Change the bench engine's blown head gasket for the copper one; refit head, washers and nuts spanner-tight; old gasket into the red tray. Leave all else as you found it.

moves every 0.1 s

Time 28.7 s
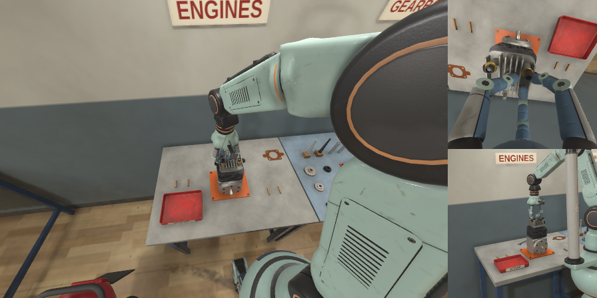C550 R503623340499600499402499522022t500485645i516518647m485510647e541517275 E492550

R503500480i500487499
R487499486t500497501i498483497m499500500
R476500493i499496499
R479501505i499503500m506504499
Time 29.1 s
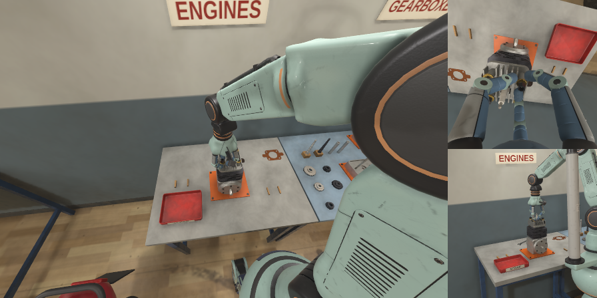C550 R499623335500600500402500522024t500482646i517502646m476506648e540516272 E492550

R490501516i500507501m515508497
R503500521m507503498
R511499521t500504499m500499500
R517500507t500510497m496497501
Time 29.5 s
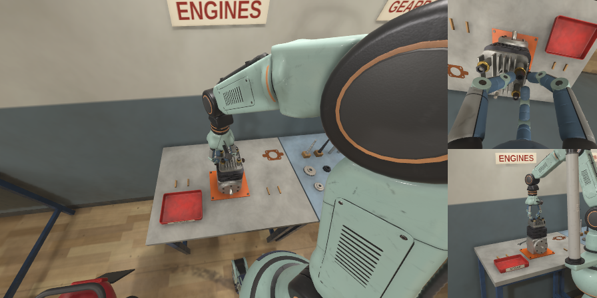C550 R499623342500600499402500522022t500480647i516509646m488512646e538518277 E492550

R520500490t500505498
R513500481t500500499
R503500479t500497501i499486498m499499500
R487500486i497488497
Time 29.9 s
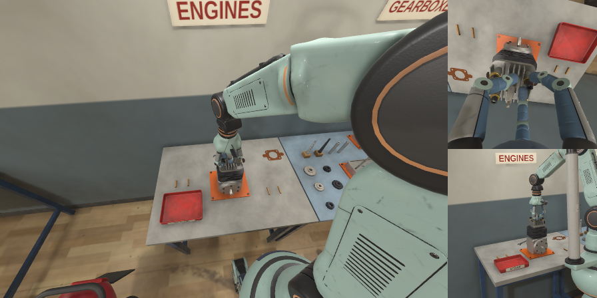C550 R504623336499600500402500522021t500483646i518509647m484510647e541516272 E492550

R476500494t500498501i499497499m499500500
R479501505i500503500m506505499
R490501513i500505501m515508497
R505500511m506502499
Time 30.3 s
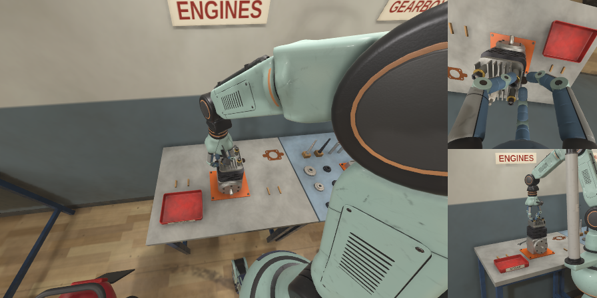C550 R497623337500600499402500522023t500478648i516508646m485512646e539517275 E492550

R513499505t500504499m500498500
R510500501t500508497m496497501
Rt500504499
Rt500499500m498499500
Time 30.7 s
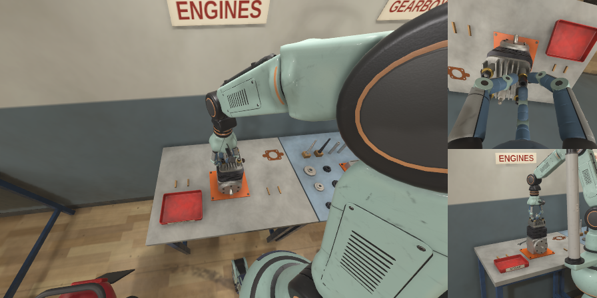C550 R501623338500600499402500522019t500484646i516509646m485510646e540517274 E492550

hold
R500500500500498500500t500503501i496498500m504497500
R500500500500492500500m504498500
R499499500500486500500t500505500i496498500m504498500
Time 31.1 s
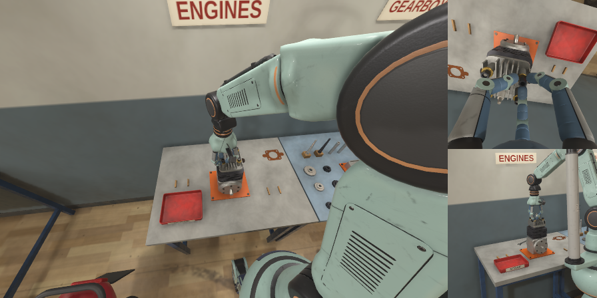C550 R501623338500600499401500517015t500485647i514508647m487508647e540517274 E492550

R499499501500483500500t500505500i496498500m504497500
R500500501500483500500t500501500i496498500m504497500
R500500500500489500500i499500500m504497500
Rt500505498i496497498m504498498
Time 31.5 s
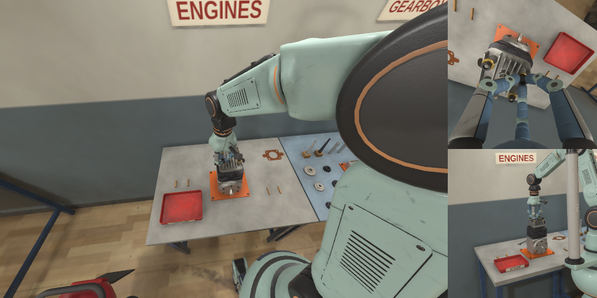C550 R500623338500600499400500495011t500486647i512507647m489506647e540517274 E492550

R500501500t500510495i490493494m509495494
Rt500512494i488492492m511494492
Rm511494493
Rt500510495i489493493
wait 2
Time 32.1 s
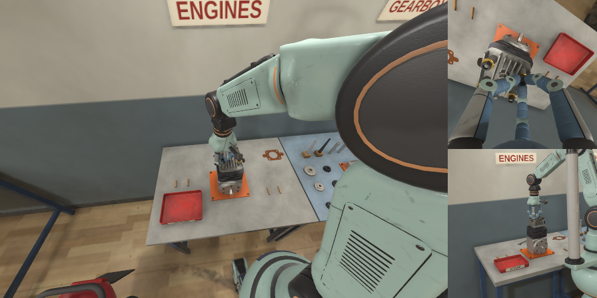C550 R500623338500600499400500494008t500488647i511506646m490506646e540517274 E492550

R500499500500496500500
R500498500500490500500
R500499500500479500500
R500497500500471500500t500511495i488491493m513494493
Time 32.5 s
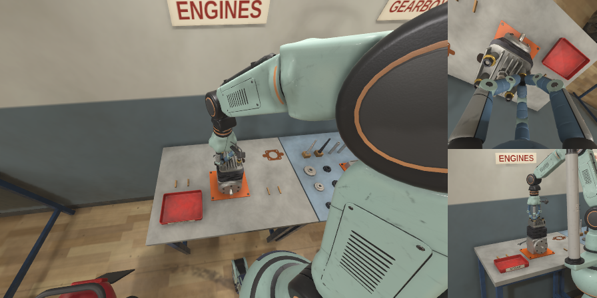C550 R501623338500600499402500478008t500488647i510507646m489505646e540517274 E492550

R500491500500478500500t500512494i487489492m515494492
R499483500t500514493i487487490m518494490
R499472497i487486490
R498470492t500508496i489494493m510494493
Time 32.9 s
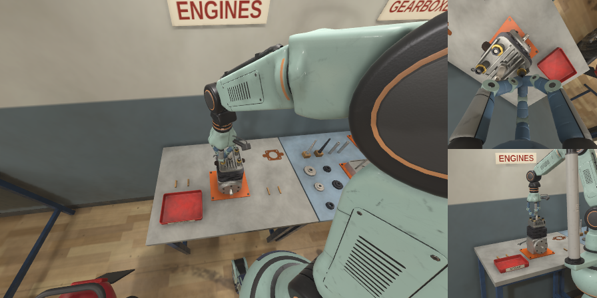C550 R500616338500600499409499460000t500493644i507503644m495504644e541516271 E492550

R493479477i488494492m511493492
R487493462t500500502i499500502m500500502
R486513458
R488531463500500500500t500502502m501499502
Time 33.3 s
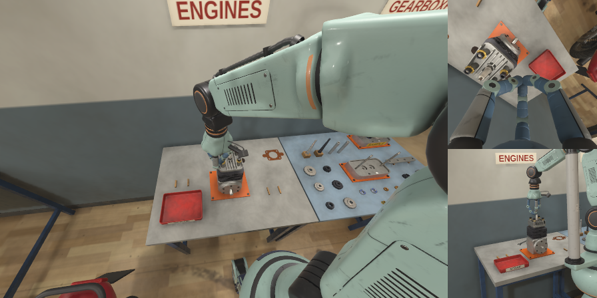C550 R496613324500600500408500460001t500492646i507504647m493504646e545513264 E492550

R490543471t500504500i496498500m504498500
R492547478t500504498i495497497m505497497
R496531487t500505497i493496496m506496496
Rm506496497
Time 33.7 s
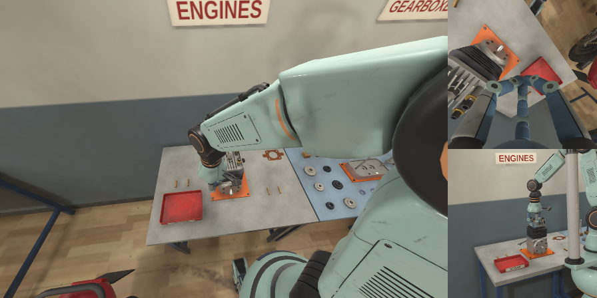C550 R493630314501600499408500460000t500493647i507504647m494504647e541514266 E492550

Rt500505498i494496497
R500500500t500500499i500499499m500500499
Rt500496499i504502500m496502500
Rt500496499
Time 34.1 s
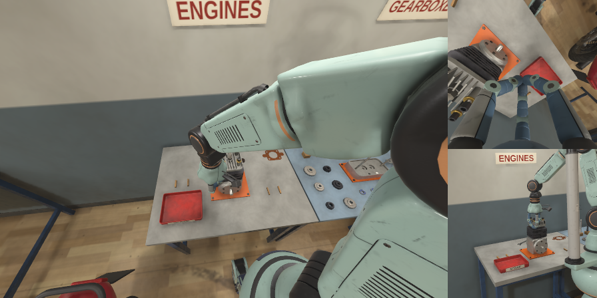C550 R493630314500600499408500460002t500492647i508505647m492505647e541514266 E492550

Rt500496499i504502500m496502500
Rt500495500i504502500m496502500
Rt500494500i504502500m496502500
Rt500493501i504502500m496502500
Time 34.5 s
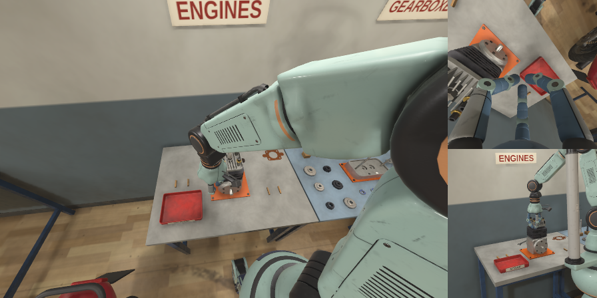C550 R493630314500600499408500460013t500485646i512507647m488507647e541514266 E492550

Ri504502500m496502500
Ri503502500m497502500
hold
hold
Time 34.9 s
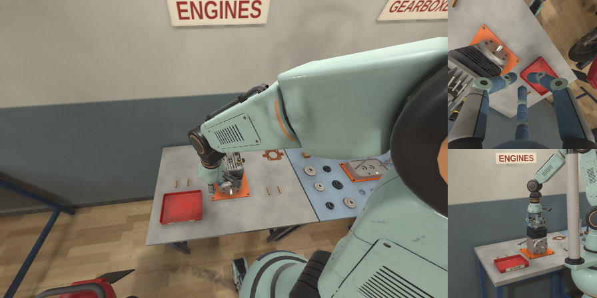C550 R493630314500600499408500460022t500481647i516509647m484509647e541514266 E492550

R501491500
R501481502500501500500
R502474506500506500500
R504471510500512500500
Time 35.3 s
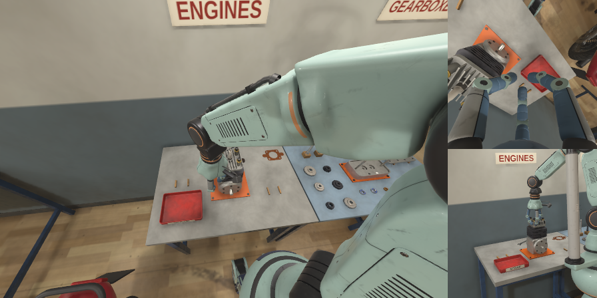C550 R493623315500600499407500463022t500481647i516509647m484510647e543513263 E492550

R506471517500515500500
R507474522500516500500
R509480527500516500500
R510486530500516500500
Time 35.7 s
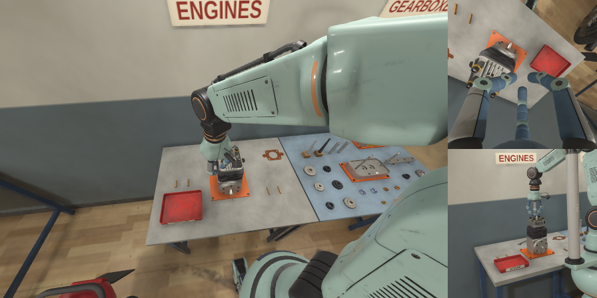C550 R496612324500600499401500486022t500481647i516509647m484510647e545513263 E492550

R510494532500516500500
R510502532500515500500
R508513523500515500500
R505521513501515500500
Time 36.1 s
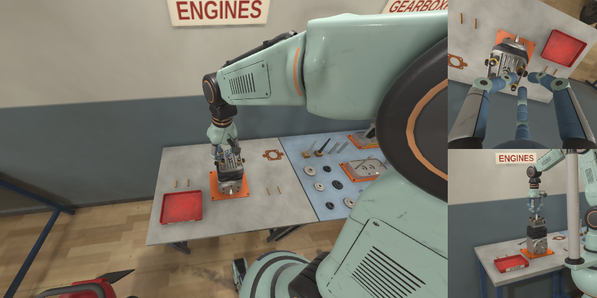C550 R500612336499600499400499509022t500481647i516509647m484510647e542515269 E492550

R502523505501512500500
R500520501500507500500
R500516500500503500500
R500512499
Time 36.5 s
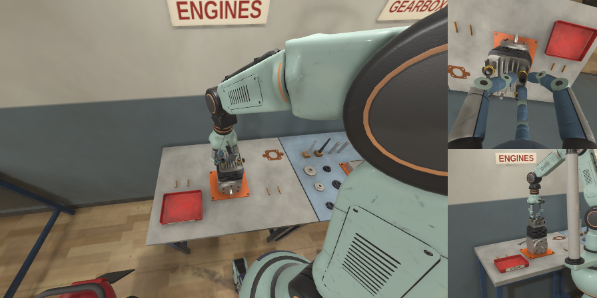C550 R501621338499600499402500522022t500481647i516509647m484510647e540516274 E492550

R500506499
hold
hold
hold
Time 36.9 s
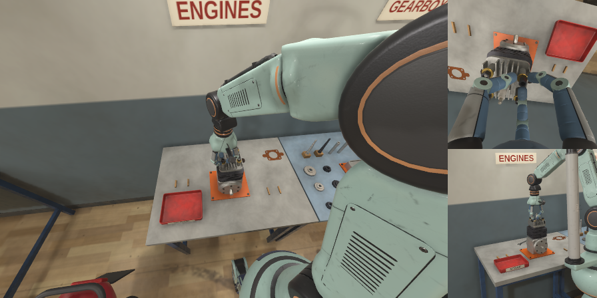C550 R501623338499600499402499521022t500481647i516509647m484510647e540517274 E492550

R492500503
R486500506
R494501512500500499500
R506501515t500505498
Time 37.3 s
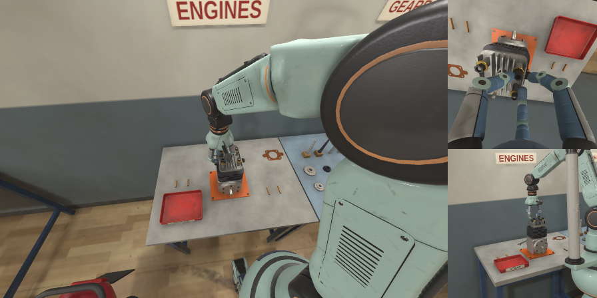C550 R498623341500600499402500521024t500478648i516509647m484510647e538518277 E492550

R517500504t500510496
R521499489t500505498
R513499481t500500501
R502500480t500497502i500491499
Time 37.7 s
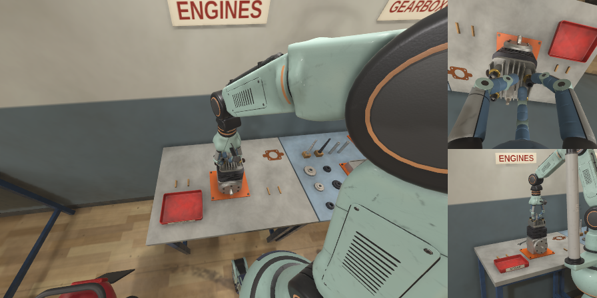C550 R504623337500600500402500522022t500483646i518513648m484510647e541516274 E492550

R487500485500500500500t500497501i499496499
R477500493
R480501505m506503498
R489501516
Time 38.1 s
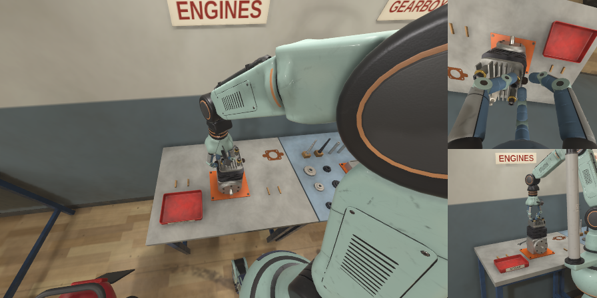C550 R497623337500600499402500522024t500480647i517512647m483510647e539517274 E492550

R503500521
R510500521m501500500
R508501505
R505500488
